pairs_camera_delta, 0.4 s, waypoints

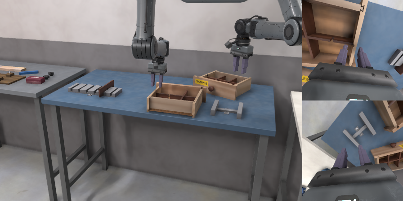R 431 -149 1501, 1 93 38, -63 -29 72, 36. L 31 -89 1689, -4 92 39, -95 -16 28, 33. Base. Camera 654, -1 -93 -37

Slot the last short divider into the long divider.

R: position x=+0 y=+0 z=+0 | L: position x=-130 y=-21 z=+64 rotation rx=+0.2 ry=-0.2 rz=+0.5
